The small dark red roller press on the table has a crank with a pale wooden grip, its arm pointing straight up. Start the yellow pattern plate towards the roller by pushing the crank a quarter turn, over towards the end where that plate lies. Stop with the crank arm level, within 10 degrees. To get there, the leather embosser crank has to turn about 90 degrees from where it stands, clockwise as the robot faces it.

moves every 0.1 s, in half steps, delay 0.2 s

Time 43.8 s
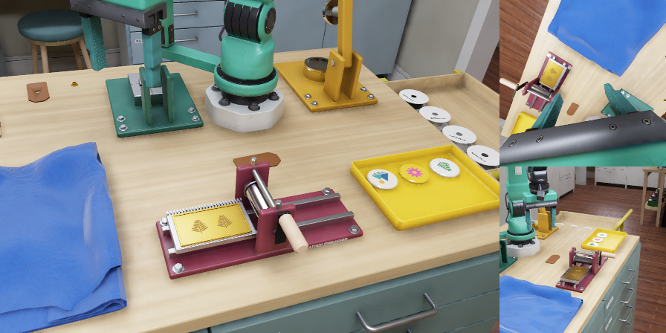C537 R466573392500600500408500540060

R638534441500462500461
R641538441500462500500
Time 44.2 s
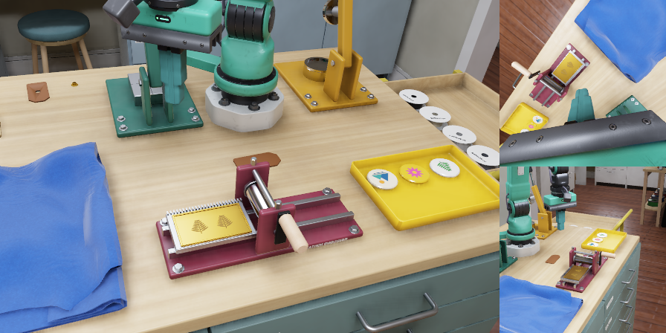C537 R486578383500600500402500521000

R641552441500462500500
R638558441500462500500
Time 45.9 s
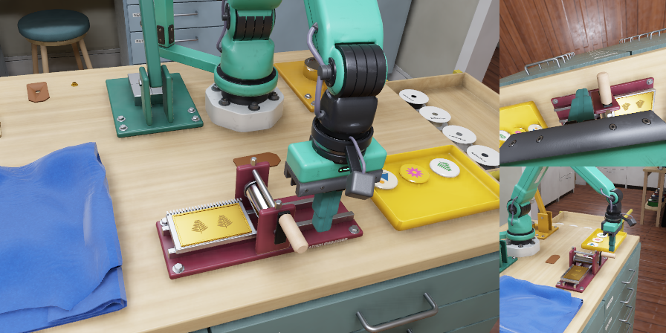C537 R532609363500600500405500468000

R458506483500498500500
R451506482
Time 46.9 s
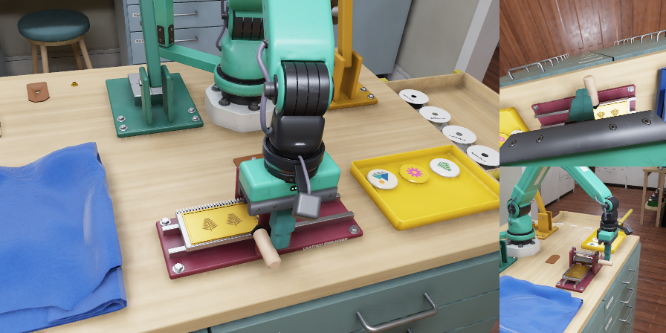C537 R516613357500600500406500467000

R490520496
R493512499
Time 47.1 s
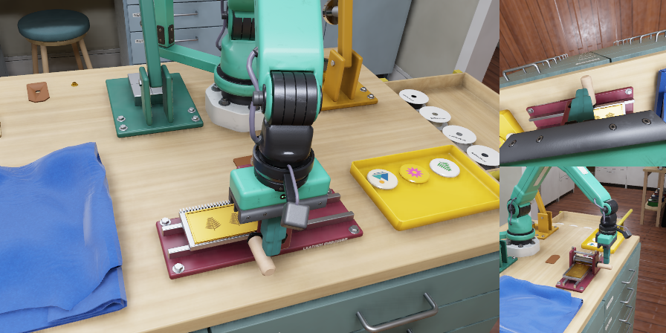C537 R515615356500600501406500467000

R497506500
hold
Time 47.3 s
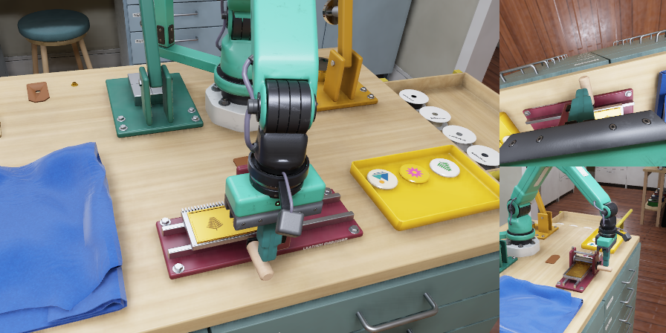C537 R514617356500600500406500467000

hold
hold
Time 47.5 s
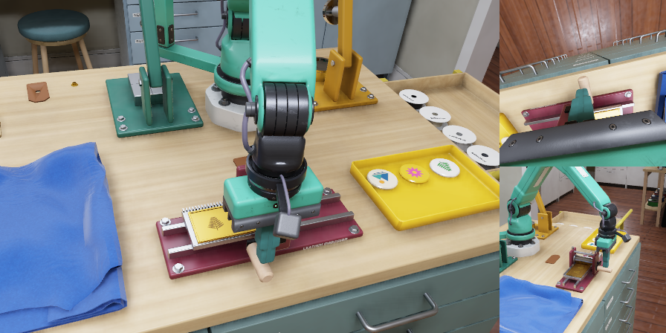C537 R513618356500600500406500467000

R500480500
R500458500500500500540
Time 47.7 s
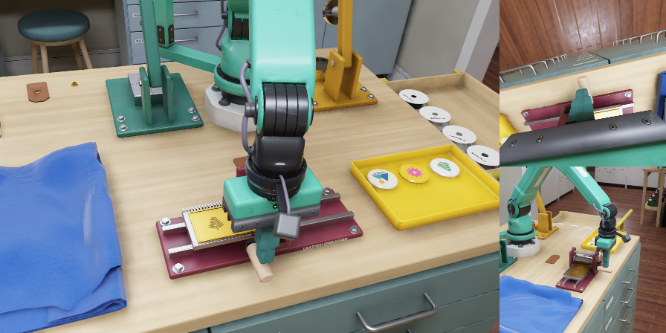C537 R513618356500600500406500467000

R500424500499500499540
R500400500500500500540
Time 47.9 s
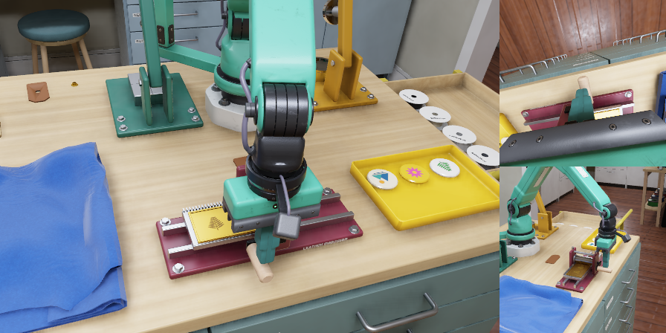C537 R513617356500600500406500467000

R500390500500500500540
R500394500500500500540
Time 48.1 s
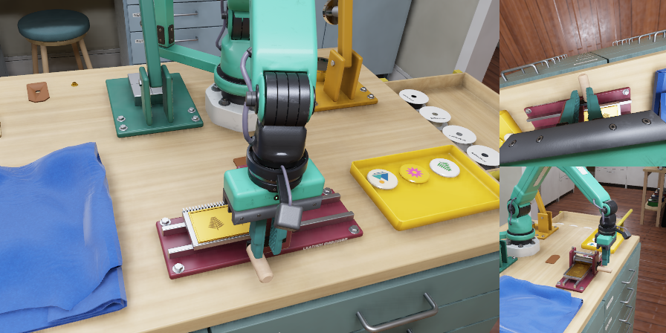C537 R513611356500600500406500467036

R500416500500500500540
R500440500500500500526
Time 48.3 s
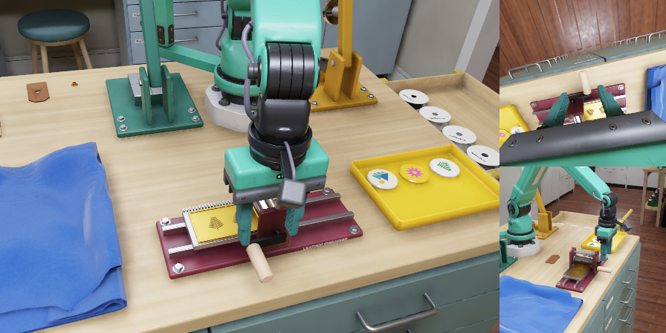C537 R513603356500600500406500467075

R500466500
hold
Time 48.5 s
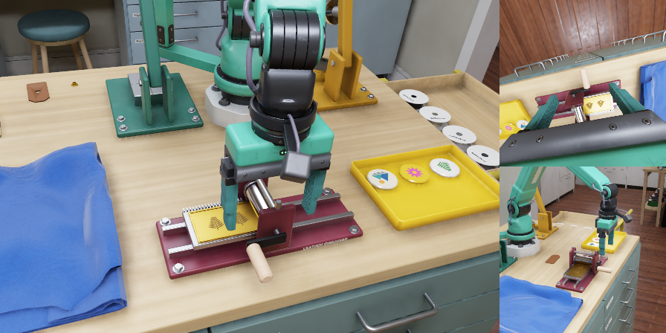C537 R513596356500600500406500467110

hold
hold
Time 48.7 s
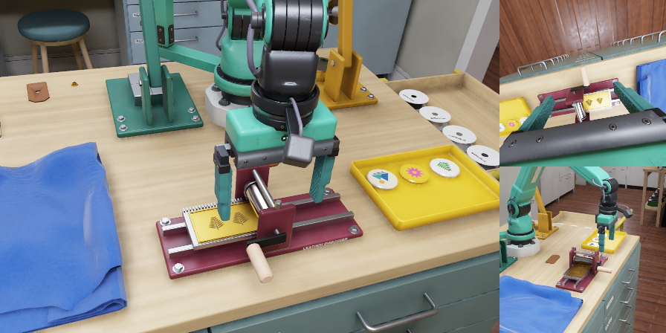C537 R513593356500600500406500467110

hold
hold
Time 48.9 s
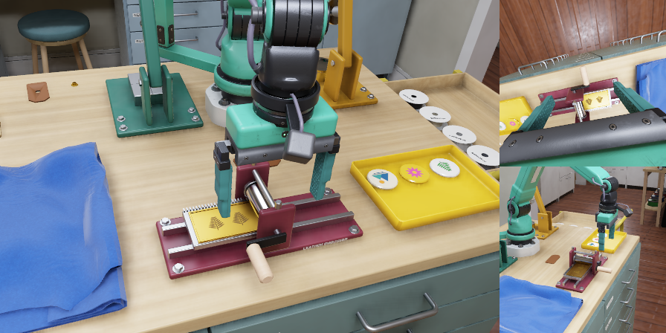C537 R513593356500600500406500467110

hold
hold
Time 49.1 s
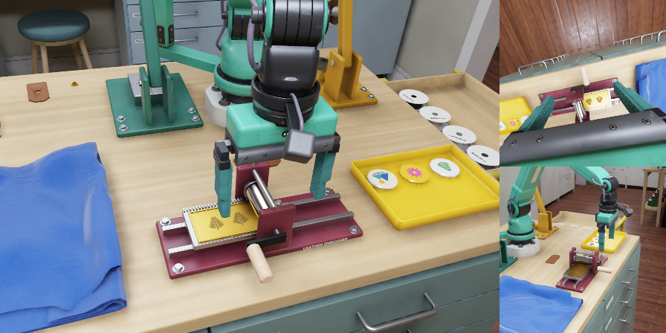C537 R513593356500600500406500467110

hold
hold
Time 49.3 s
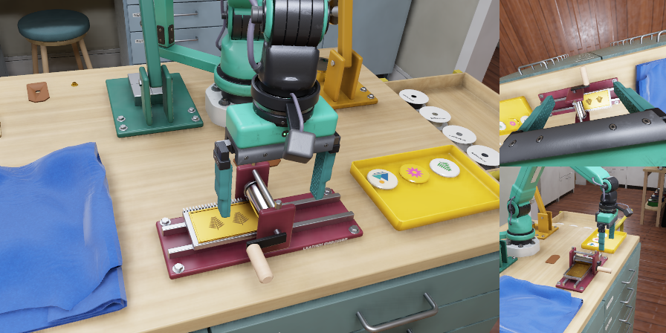C537 R513593356500600500406500467110

hold
hold
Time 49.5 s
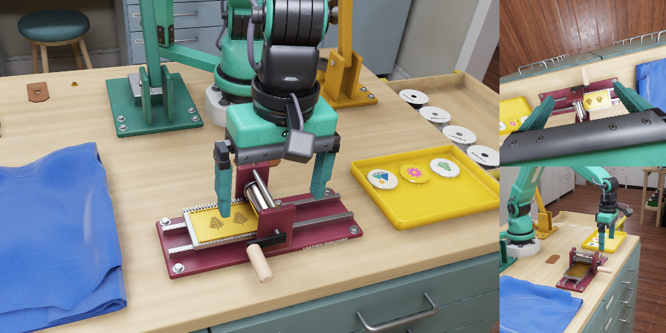C537 R513593356500600500406500467110

hold
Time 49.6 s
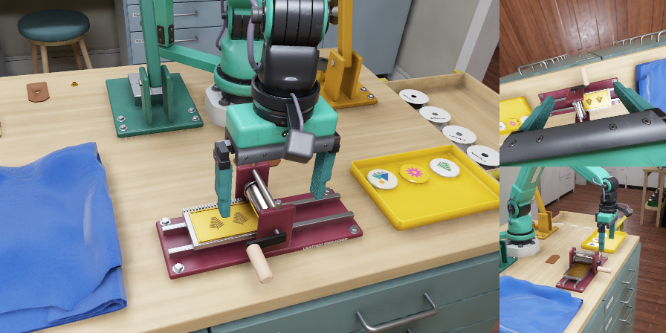C537 R513593356500600500406500467110

hold
hold
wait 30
done
